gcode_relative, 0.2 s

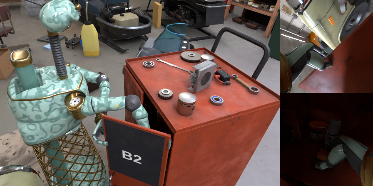R 435 -307 656, 16 58 -80, 98 -22 4, 63, tips 13 1 104, 17 77 105, 3 77 106. L 145 -319 813, 28 -96 0, 96 28 0, 7, tips 13 -27 104, 18 -46 106, 3 -47 105. Camera -5 -886 1502, 38 71 -59, 89 -46 2

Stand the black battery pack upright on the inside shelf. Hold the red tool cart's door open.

T1 G91 G1 X-5.7 Y2.5 Z5.7 A-0.1 B0.3 C0.6 S63.1
T2 G91 G1 X0.0 Y0.0 Z0.0 A0.0 B0.0 C0.0 S0.0
